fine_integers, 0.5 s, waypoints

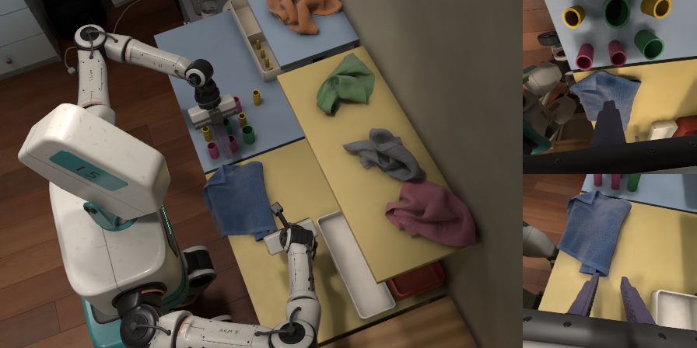R 409 -24 65, -2 50 -87, 100 4 0, 43. L 350 242 106, 2 -50 -86, 100 4 0, 0. Base. Camera 267 -600 1515, 9 46 -88, 93 -35 -9
40853,-2395,6531,-18874,-19573,-5036,4299,35012,24158,10599,18819,19608,-5065,0,0,0,0

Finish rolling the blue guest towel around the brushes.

37830,-1122,8145,-19264,-19429,-4647,2100,35008,24159,10596,18822,19607,-5066,0,21,0,-3
